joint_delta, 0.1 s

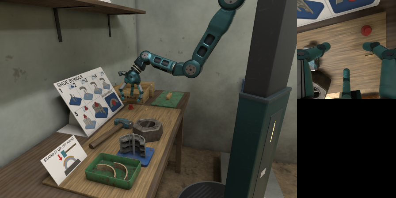R joints -26 20 86 34 -74 123, 487 271 123, 13 8 -99, -15 -98 -10, 85, tips 0 -50 152, 44 25 153, -45 26 152. Torso joints 781. Base. Camera -413 839 501, 74 -58 -35, -62 -79 -2

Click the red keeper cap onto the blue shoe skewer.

R527540434470529557499t500499501i501500500m499501501 B500500500
